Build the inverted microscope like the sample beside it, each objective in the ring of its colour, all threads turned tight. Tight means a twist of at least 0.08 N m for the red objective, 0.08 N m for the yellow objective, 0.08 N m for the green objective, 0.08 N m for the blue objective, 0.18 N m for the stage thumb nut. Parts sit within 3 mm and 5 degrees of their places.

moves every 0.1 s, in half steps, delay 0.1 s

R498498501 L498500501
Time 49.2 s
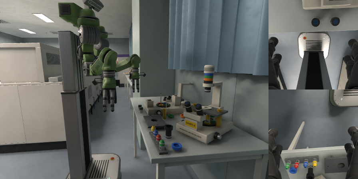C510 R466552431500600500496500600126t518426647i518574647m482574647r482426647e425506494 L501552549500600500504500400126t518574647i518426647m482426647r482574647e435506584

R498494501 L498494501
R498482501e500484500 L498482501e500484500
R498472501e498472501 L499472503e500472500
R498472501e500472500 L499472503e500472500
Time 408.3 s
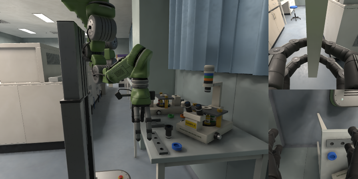C510 R503557373500600500490500599126t518426647i518574647m482574647r482426647e458512432 L435539638403525497498504600015t518516646i518485646m482485646r482516645e466508569

hold
hold
L503498497
L514500485501500497500
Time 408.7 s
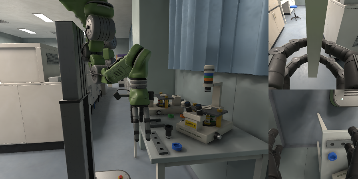C510 R503557372500600500490500599126t518426647i518574647m482574647r482426647e457512431 L434539637403525497498504600015t518516646i518485646m482485646r482516645e466508569

L528500470504502494500
L556504452506504487500
L581512438508506480500
Re500502500 L601516437512506473500e517478456
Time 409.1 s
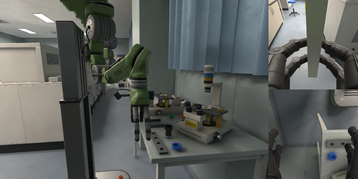C510 R503557372500600500490500599126t518426647i518574647m482574647r482426647e457512431 L441541632405530499500502600015t518516646i518485646m482485646r482516645e466508564

L611522440514508466500
L615524447515510461500
L616528449517510456500
L616526449520512451500
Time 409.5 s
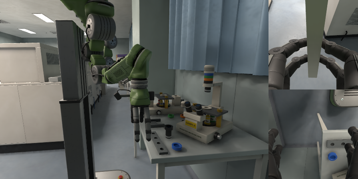C510 R503558372500600500490500599126t518426647i518574647m482574647r482426647e457512431 L467547619416554511507491599015t518516646i518485646m482485645r482516645e469506554

L613526446519514449500
L610526443520514447500
L608524439524514444500i500544469m500543471
L607522433525516441500
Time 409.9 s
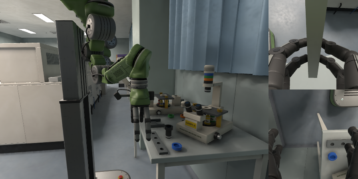C510 R503557372500600500490500599126t518426647i518574647m482574647r482426647e457512431 L491554608443577528510473596015t518516646i518485646m482485645r482516645e468514545

L605520428525518441500
L601516423525518441500
L597510418527518441500
L595500412527518441500
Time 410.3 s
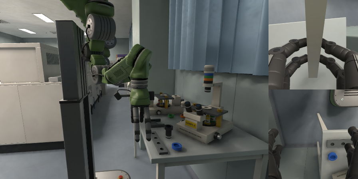C510 R503557372500600500490500599126t518426647i518574647m482574647r482426647e457512431 L512558596477586545507455589015t518516646i518485646m482485645r482516645e461529534

L591492407528522444500
L586480404530534456500
L581470402534548470500
L577462401542558486500
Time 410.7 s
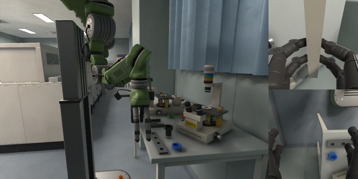C510 R503558372500600500490500599126t518426647i518574647m482574647r482426647e457512431 L535556575523573564502434575015t518516646i518485646m482485645r482516645e449536528

L572456400551562500500
L567452398559562514500
L564450395566560522500
L559452390572556533500
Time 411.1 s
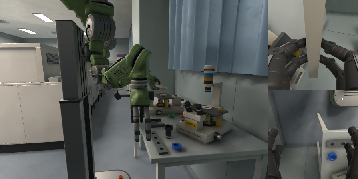C510 R503558372500600500490500599126t518426647i518574647m482574647r482426647e457512431 L551547555551549571530413538015t518516645i518485646m482485645r482516645e446536529

L550458384576550540500
L536472379573544550500
L520490375570538559500
L501516375567532562500
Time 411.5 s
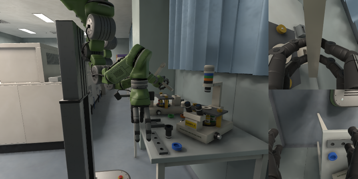C510 R503558372500600500490500599126t518426647i518574647m482574647r482426647e457512431 L561540530564530571561424478015t518516645i518485646m482485646r482516645e454536525

L490538379562530562500
L485556385557526559500
L491562389550522551500
L505554399540518539500
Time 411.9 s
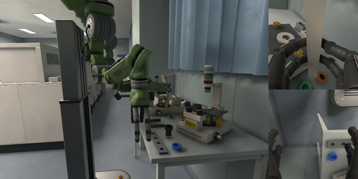C510 R503558372500600500490500599126t518426647i518574647m482574647r482426647e457512431 L559549505565526571576473440015t518516646i518485646m482485646r482516645e462534516

L521540415530514528500
L523522442518510517500
L517508467508506510500
L507500489
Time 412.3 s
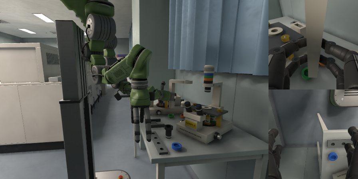C510 R503558371500600500490500599126t518426647i518574647m482574647r482426647e457512431 L563556489567524570572500431015t518516646i518485646m482485646r482516645e470530503

hold
hold
hold
hold
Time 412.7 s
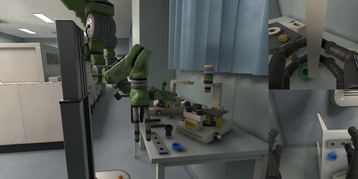C510 R503558372500600500490500599126t518426647i518574647m482574647r482426647e457512432 L564557489567525570572501431015t518516646i518485646m482485646r482516645e471530502

hold
hold
L499498503
hold
L497498503499500498500i499544468r499459474
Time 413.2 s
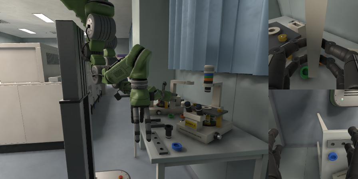C510 R503558371500600500490500599126t518426647i518574647m482574647r482426647e457512431 L564557489567525570572501431015t518516646i518485646m482485646r482516645e471530502

hold
hold
R516498511509500501500t500505500i500495500m500495500r500505500
R537500517517500501500t500511500i500489500m500489500r500511500
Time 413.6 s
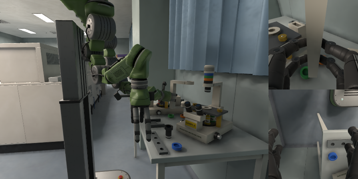C510 R503558372500600501490499599126t518426647i518573647m482573647r482426647e457512431 L564557489567525570572501431015t518516646i518485646m482485646r482516645e471530502

R564514496528500501500t500511500i500489500m500489500r500511500
R583532471535500503500t500509499i500489499m500489499r500511499
R600532471539500504500t500507500i500489500m500489500r500511500e595480391
R611524491540500501500t500505500i500489500m500489500r500511500e595474399
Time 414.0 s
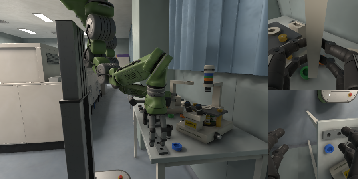C510 R518562370497597522490478597103t518440647i518559647m482559647r482441647e468510418 L564557489567525570572501430015t518516646i518485646m482485646r482516645e471530502

R604500533539500502500t500506500i500488500m500488500r500512500e581464431 Le500502500
R586474577537500503500t500507500i500489500m500489500r500511500e559458468 Le500506500
R569456606532500502500t500508500i500490500m500490500r500510500e541460497 L496494506e502504499
R556448614528500503500t500508500i500495500m500495500r500505500 Le503498497
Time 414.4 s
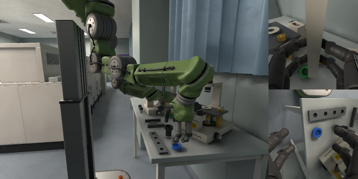C510 R537562377493588546491453588084t518447647i518547647m482547647r482453647e486502403 L564557488567525570572501430015t518516646i518485646m482485646r482516645e471530502

R550446614525502506500t500509500i500496500m500496500r500504500
R550444612522506510500t500505500i500498500m500498500r500502500
R549440610515512514500t500513499i500475495m500475495r500525495 L497498499499500498500
R550432608509516520500t500502500i500499500m500499500r500501500
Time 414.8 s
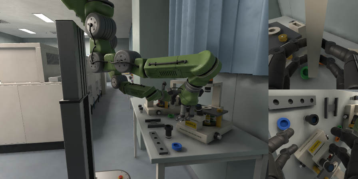C510 R549551401490578561495438579068t518457647i518541647m482541647r482459647e491496407 L564557489567525570572501431015t518516646i518485646m482485646r482516645e471530502

R550426606502522525500t500502500i500503500m500503500r500497500
R549420604495526529500t500497501i500512502m500512502r500488502
R544426608487530530500t500499500
R538436616480530530500
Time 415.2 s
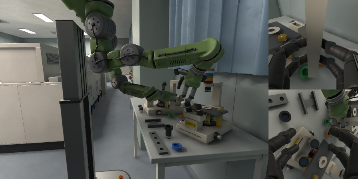C510 R560536423486576564518439577061t518461647i518538646m482538646r482462646e497489413 L564557489567525570572500431015t518516646i518485646m482485646r482516645e471530502

R531448625474532530500
R526454630469532527500
R521460634465532522500
R521462634461530517500
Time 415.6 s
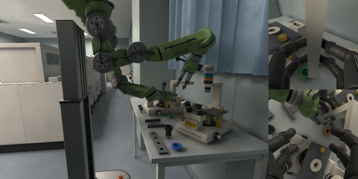C510 R568524452481585550550464579064t518460647i518540647m482540647r482460647e503486425 L564557489567525570572500431015t518516646i518485646m482485646r482516645e471530502

R518470633458528514500
R516478632456524508500
R508494609463518504500
R502508575473510501500
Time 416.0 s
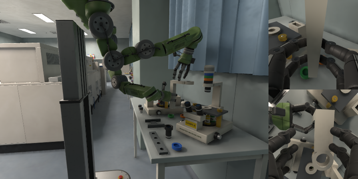C510 R572519479480595525566494575064t518460647i518540647m482540647r482460647e511481441 L564557489567525570572500431015t518516646i518485646m482485646r482516645e471530502

R498510539485506499500
hold
hold
hold
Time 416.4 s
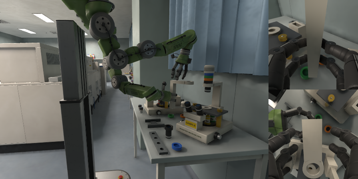C510 R572521486481597517569501572064t518460647i518540647m482540647r482460647e514480450 L564557489567525570572500431015t518516646i518485646m482485646r482516645e471530502

hold
hold
R497500503
R494498502
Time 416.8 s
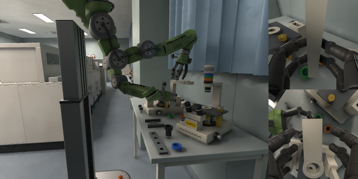C510 R572521485481597517569501573064t518460647i518540647m482540647r482460647e513480449 L564557489567525570572500431015t518516646i518485646m482485646r482516645e471530502

hold
hold
hold
L498496501
R497502503
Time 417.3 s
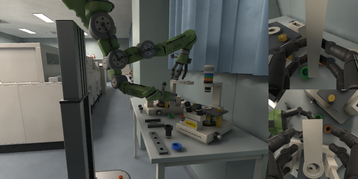C510 R572521485481597517569500573064t518460647i518540647m482540647r482460647e513481449 L564557489567525570572500431015t518516646i518485646m482485646r482516645e471530502

R493516504e498504501 Le502502499
R489528506500498500500
R489532506
R491526505
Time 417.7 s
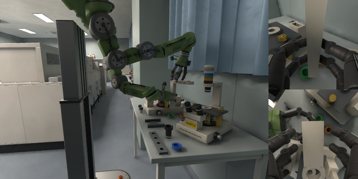C510 R571525486481597517568501573064t518460647i518540647m482540647r482460647e512482450 L564557489567525570572500431015t518516646i518485646m482485646r482516645e471530502

R492516503e498508501 Lt501467481r499459475e502502499
Lm499543472r499459475
Li499545467m499543471
hold
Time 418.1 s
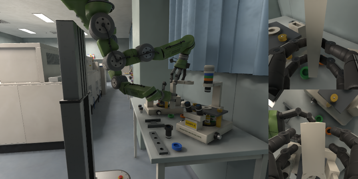C510 R570528487481597517568501573064t518460647i518540647m482540647r482460647e511484450 L564557489567525570572500431015t519516646i518485646m482485646r482516645e471531502

hold
Rt500501500i500499500m500499500r500501500
Rt500505500i500495500m500495500r500505500
hold
Rt500505500i500495500m500495500r500505500
Rt500505500i500495500m500495500r500505500
Rt500505500i500495500m500495500r500505500
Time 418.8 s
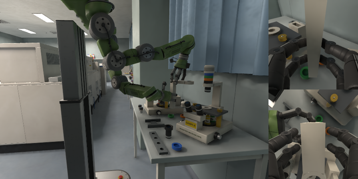C510 R570528487481597517568501573054t518465647i518535647m482535647r482465647e511484450 L564557489567525570572500431015t519516646i518485646m482485646r482516645e471531502

Rt500505500i500494500m500494500r500506500
Rt500505500i500494500m500494500r500506500
Rt500505500i500494500m500494500r500506500
Rt500502500i500498500m500494500r500506500
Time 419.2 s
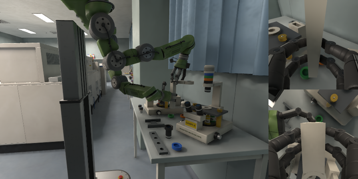C510 R570528487481597517568501573043t518471647i518530647m482530647r482470647e511484450 L564557489567525570572500431015t519516646i518485646m482485646r482516645e471531502

Rt500509497i500486496m500486496r500514496
Rt500522492i500468487m500468487r500531487
Rt500533485i500454475m500454475r500546475
Rt500533484i500453474m500453474r500546474
Rt500533485i500454475
Rt500532485m500454475r500545475
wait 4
R496494501
hold
hold
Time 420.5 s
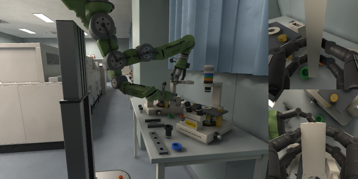C510 R570528487481597517568501573037t518474646i518527646m482527646r482474646e511484450 L564557489567525570572500431015t519516646i518485646m482485645r482516645e471531502

R497496499 L496500501500500500500t500470483i500542471m500539475r500462478
Lt500486494i500522490m500520492r500481493
Lt500501500i500500501m500501500r500500501
Li500499500m500499500r500501500
Lt500501500i500499500m500499500
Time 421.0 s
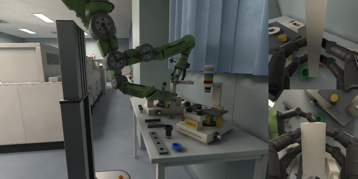C510 R570529486481597517568500573037t518474646i518527646m482527646r482474646e511485449 L564557489567525570572500431019t519519646i518483647m482484646r482519647e471531502

Lt500501499i500499499m500499499r500501499
Lt500503499i500497499m500497499r500503499
L498498501t500510500i500488500m500488500r500510500
Lt500510501r500510501
Lt500506501r500507501
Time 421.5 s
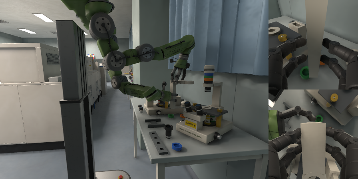C510 R570528486481597517568500573037t518474646i518527646m482527646r482474646e511485449 L564557489567525570572500431027t519523645i518479646m482479646r482522646e471531502

hold
Li500499500
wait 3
L486494490
L473490475
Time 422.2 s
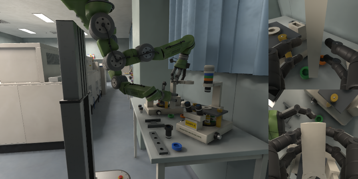C510 R570528486481597517568501573037t518474646i518527646m482527646r482474646e511484449 L564557489567525570572500431042t519529646i518471646m482471646r482529647e471531502

L460484463
L457482457
L459484459
L465486465
